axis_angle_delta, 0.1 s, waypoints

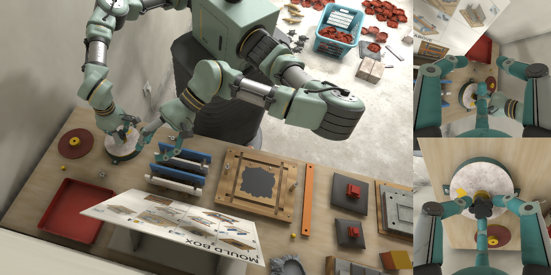R 558 78 74, 0 0 -100, 98 21 0, 37, tips 0 -26 146, 24 13 146, -22 13 146. L 520 292 268, 82 1 -57, 57 0 82, 52, tips 0 34 146, 29 -17 147, -29 -17 147. Base. Camera 595 621 856, -31 -39 -86, -81 58 3

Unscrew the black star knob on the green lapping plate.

right position: 0.0 0.0 0.0; rotation: 0.00 0.00 -1.00 22.9; gripper: 4.5; thumb: 0.0 -0.5 0.0; index: 0.3 0.2 0.0; middle: -0.5 0.2 0.0
left position: 0.0 0.0 0.0; rotation: 0.20 -0.01 -0.98 0.5; gripper: 5.2; thumb: 0.0 0.0 0.0; index: 0.0 0.1 0.0; middle: 0.0 0.0 0.0
base: 0.0 0.0 0.0
